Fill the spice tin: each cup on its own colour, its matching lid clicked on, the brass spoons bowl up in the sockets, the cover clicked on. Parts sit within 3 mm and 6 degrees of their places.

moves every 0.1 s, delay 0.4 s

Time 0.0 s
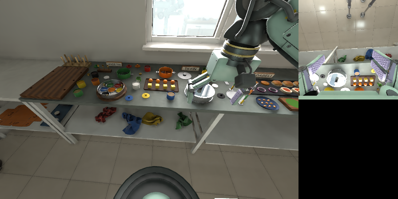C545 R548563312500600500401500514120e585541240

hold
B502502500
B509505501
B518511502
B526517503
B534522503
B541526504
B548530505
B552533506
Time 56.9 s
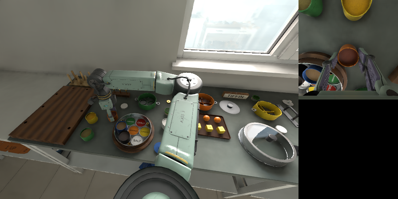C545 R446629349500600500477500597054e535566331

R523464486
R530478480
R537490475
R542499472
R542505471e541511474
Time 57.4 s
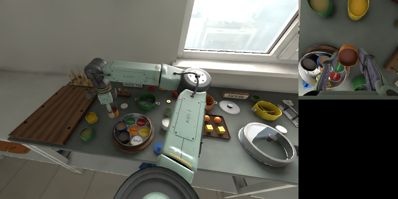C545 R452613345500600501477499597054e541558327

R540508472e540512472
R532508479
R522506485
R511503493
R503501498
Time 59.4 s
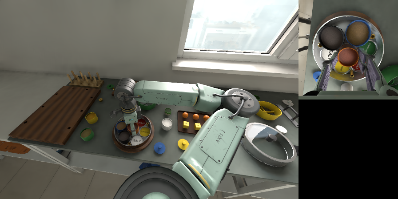C545 R479626327500600500477500597054e568567310

hold
hold
hold
R499490500
R497480500500502500507
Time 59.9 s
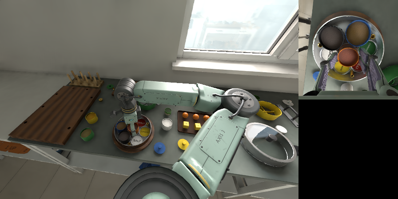C545 R479626327500600500477500597063e568567310

R492476499500507500500
R485478498500513500500
R480486498499517500500
R478493498499518500500
R478497497500519501500
R478498497501519501500
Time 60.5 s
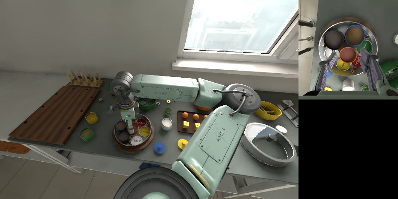C545 R476617327500600500487500599069e565561311

R477498497500519500500
R477499498500519500500
R478499498500519501500
R478499497500519501500
R478500497500519500500
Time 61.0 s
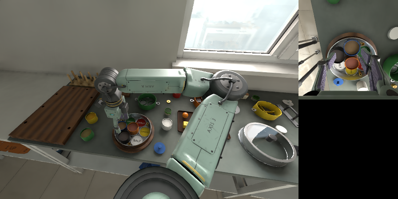C545 R464614325500600500522500598069e554554318

R478500498500519500500
R478500497500518500500e479500511
R478501497500518501500e479512514
R477502497500519501500e479510513
R478502498500519500500
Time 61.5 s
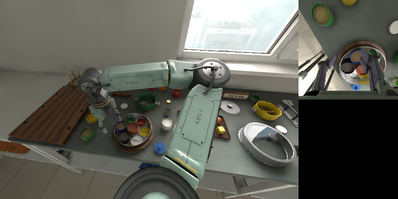C545 R452614324500600500555500584069e542548323

R478502498500519500500
R477502497500519500500
R478503498500519500500e477500507
R478503498500519501500e478510509
R478504497500519501500e478512509
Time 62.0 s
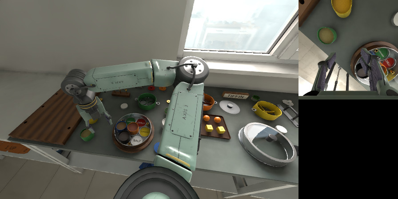C545 R440615322500600500580500560069e530549328

R477505497501519500500
R478506497501519500500
R479506498500518500500
R484506498500514501500
R489504499500510501500
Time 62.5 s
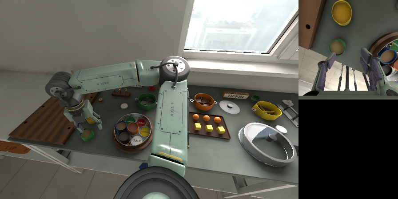C545 R428617321500600500596500528069e517551332

R494502499
hold
R500500500500500500500
hold
R500501500
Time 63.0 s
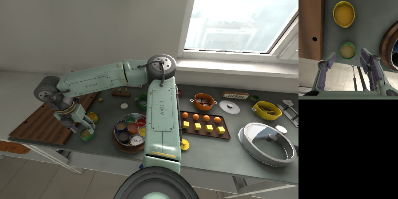C545 R420620320500600500600500506069e510550333

R500507500
R500513500
R500514500
R500512500
R500508500
R500505500
R500503500
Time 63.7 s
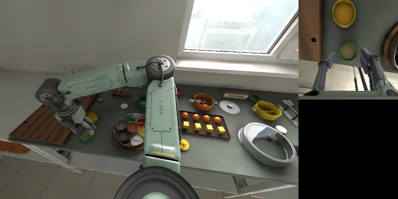C545 R420623320500600500600500506069e509552333

hold
hold
R500500500500500500460
R500500500500500500460
R500500500500500500460
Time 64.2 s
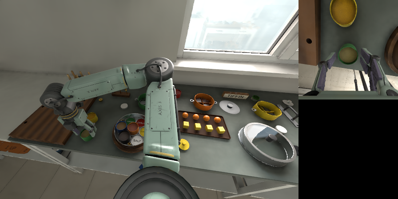C545 R420627320500600500600500506070e509553334

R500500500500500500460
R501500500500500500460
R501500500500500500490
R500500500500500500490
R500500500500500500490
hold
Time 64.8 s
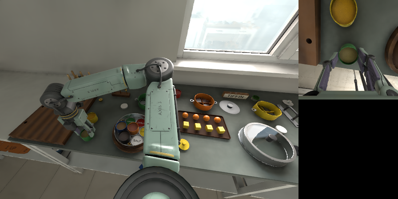C545 R420627320500600500600500506055e509553334

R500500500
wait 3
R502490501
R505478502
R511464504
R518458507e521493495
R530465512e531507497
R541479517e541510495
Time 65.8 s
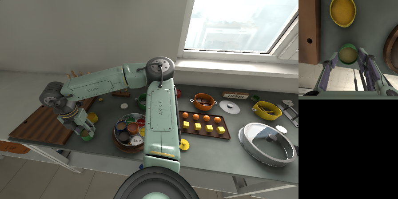C545 R421622320500600500600500506054e511551333

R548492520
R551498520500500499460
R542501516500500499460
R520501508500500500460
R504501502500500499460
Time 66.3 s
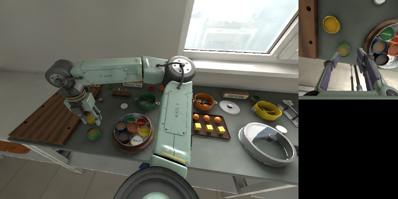C545 R438607327499600500600501506045e529552330

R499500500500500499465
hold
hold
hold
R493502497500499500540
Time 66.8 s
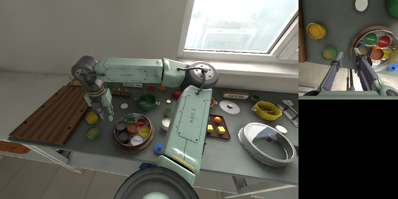C545 R449608331500600500600500506017e539553326

R485505493500498500540
R474510489500497500540
R467515486500496500540
R465518485500495500540
R465520484500495500540
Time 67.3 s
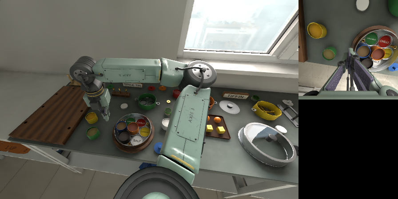C545 R446609330500600500600500507003e536553327

R474516488500497501540
R482512492500498501533
R491506496
hold
hold
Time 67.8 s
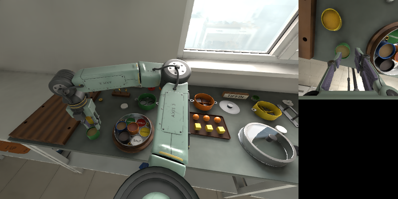C545 R429618322500600500599500515046e519555333

hold
R501509501
R501518501
R501519501
R500514500
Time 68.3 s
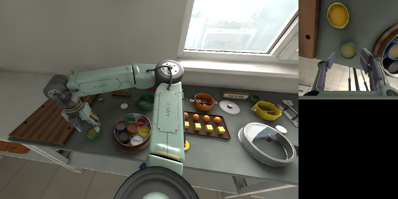C545 R427619321500600500599500515070e517556334

R500509500
R500506500
hold
hold
R500499500500500500460
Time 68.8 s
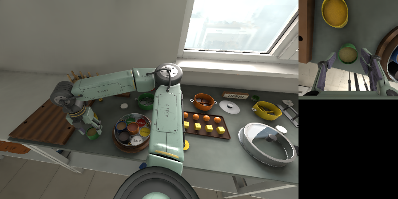C545 R427627322500600500599500515070e517559335

R500500500500500500460
R500500500500500500460
R500500500500500500460
R500500500500500500460
R500500500500500500490
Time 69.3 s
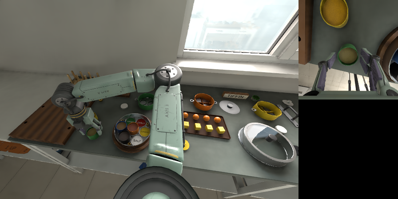C545 R427627322500600500599500515063e517559335

R500500500500500500490
R500500500500500500490
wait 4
R502491501
R503483501e504495498
R505478502e506493497
R506476503e507492497
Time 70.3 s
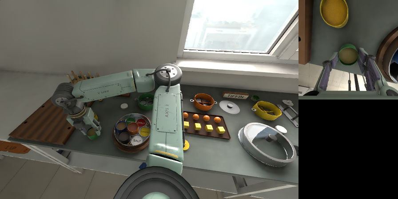C545 R427628322500600500599500515054e517559335

R508475504e509490496
R510477504
R514480506
R521483508
R533489513
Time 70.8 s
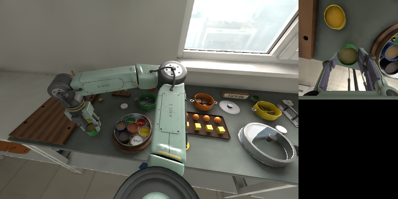C545 R430616323500600500599500515054e520555333

R544494518
R551499521
R552502522
R551505522
R548507519e538514479
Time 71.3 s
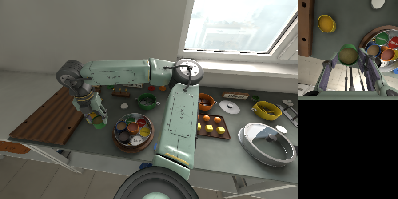C545 R445609329499600500599501515054e535553328

R539508516
R527507511
R513503505
R504501502
hold
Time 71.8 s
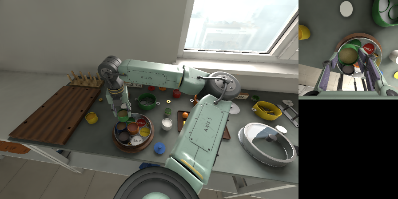C545 R470611340499600500599501515054e557560317

hold
hold
hold
R499508500
R499516500
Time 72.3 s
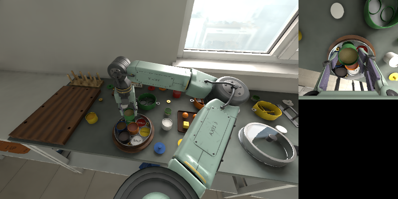C545 R473612341500600500599500516054e560560315

R499520500
R500518500
R500515500
R500511500
R500509500
R500507500
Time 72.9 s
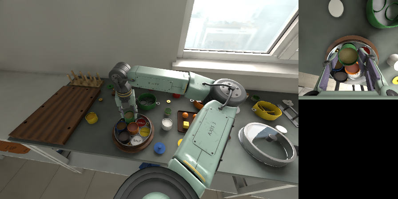C545 R473620341500600500599500515054e560563316

R500504500
hold
hold
R500500500500500500510
R500500500500500500508
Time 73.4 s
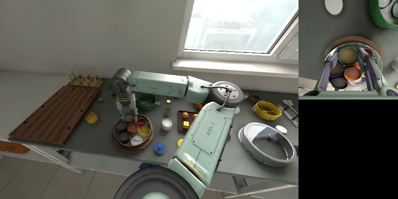C545 R473624341500600500599500515054e560566316

hold
R500499500
hold
hold
hold
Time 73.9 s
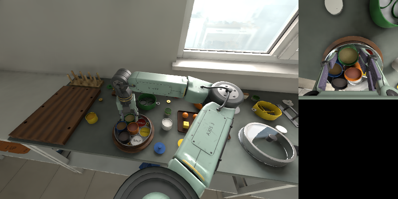C545 R473624341500600500599500515063e560566316

R501490501
R504480503500501500507
R514477510500505500500
R525481518500510500500
R535488526500514500500
R541492531500516500500e517502484
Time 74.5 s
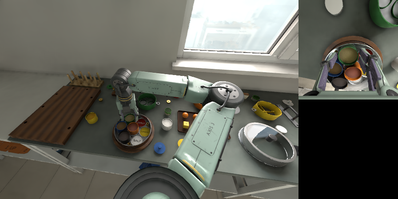C545 R473621342500600500599500515063e560563316

R545496534500517500500
R545497534500518500500
R545498534500518499500
R545499534500517499500
R544500533500517499500
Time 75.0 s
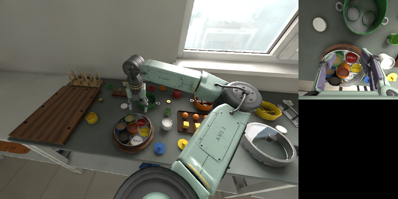C545 R489614354499600500600501493070e568562308

R543501533501517500500
R544502534501517500500
R544504533501517499500
R543505533500517499500
R543506533501517499500
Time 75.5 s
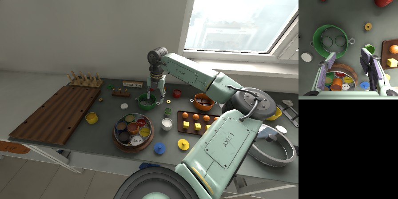C545 R513613372500600499592500461070e572562304

R544508534501517499500
R539509531501516499500
R531509525501513499500
R522508517501509500500
R510505509501504500500
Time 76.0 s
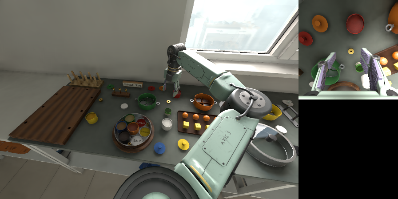C545 R537616390500600499576500435070e569564307

hold
R499500501500500499500
hold
hold
hold
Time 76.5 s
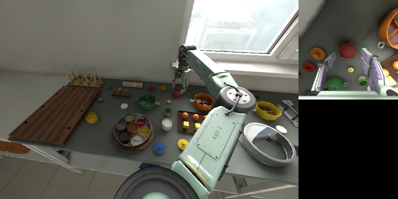C545 R549619400499600500563500422070e566566311

hold
R499500500
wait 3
R500510501
R500518502
R500519501
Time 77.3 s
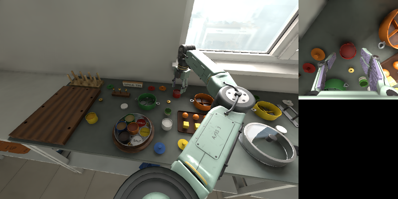C545 R549619400500600500563500422070e566566312

R500514500
R501509500
R501505500
R500502500
hold
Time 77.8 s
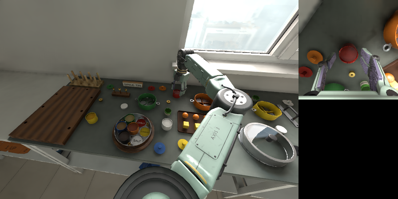C545 R549626400500600500563500422070e566569312

R500500500500500500460
R500500500500500500460
R500500500500500500460
R500500500500500500460
R500500500500500500460
R500500500500500500490
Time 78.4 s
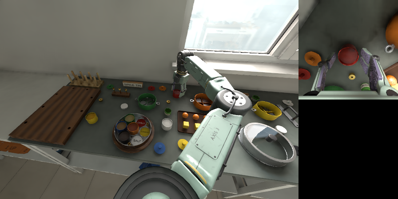C545 R549628400500600500563500422069e566570312

R500500500500500500490
R500500500500500500490
hold
hold
hold
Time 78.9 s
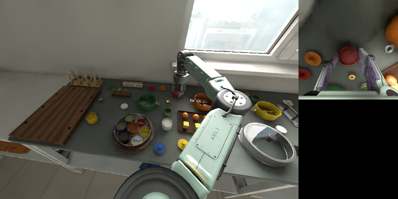C545 R549628400500600500563500422054e566570312

hold
R499492499
R498483498
R496477496
R495476495
R494476494
R492476492
R489478489
R484481485e506494491
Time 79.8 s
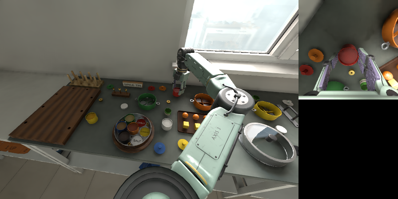C545 R548621399500600500563500422054e566566311

R475486476
R467492467
R461495461
R460496460
R460498460
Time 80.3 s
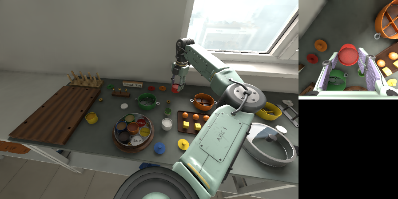C545 R542609393500600500563500422054e569561306

R459500460
R459502461
R459504460
R459505460
R459506460
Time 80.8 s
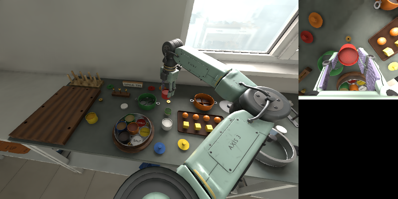C545 R521607372501600501563500422054e574557299

R460507461e495499506
R462508463e494499508
R470508471e494499508
R478506480e496500507
R489504489
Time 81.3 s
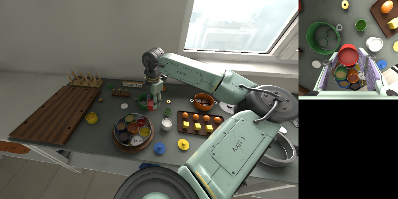C545 R500609351501600500563500422054e573555299

R496501497
R499500500
hold
R500501500
R500508500
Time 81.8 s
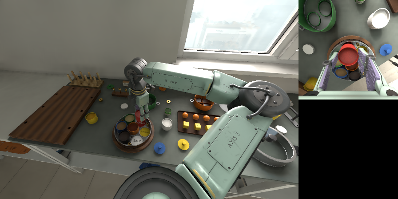C545 R489613339500600500563500422054e571555302

R500516501
R500520501
R500519500501500500500
R500515500
R500510500
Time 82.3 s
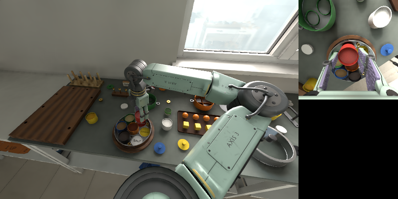C545 R488616339500600500563500422054e571556303

R500509500
R500507500
R500504500
hold
hold
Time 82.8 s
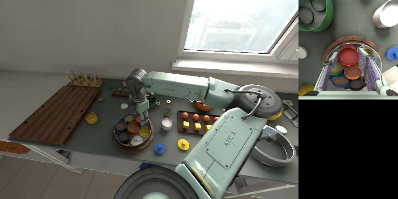C545 R488624339500600500563500422054e571559303

R500501500500500500510
R500500500500500500508
hold
hold
hold
hold
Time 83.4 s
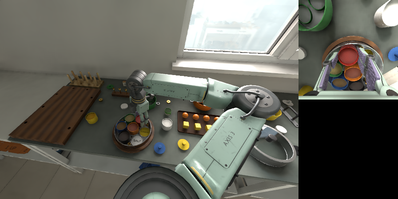C545 R488625339500600500563500422056e571560304

hold
R502489499500499500500
R504480499500496500507
R508478499500490500500
R512483499500484500500
R515489499500482500500
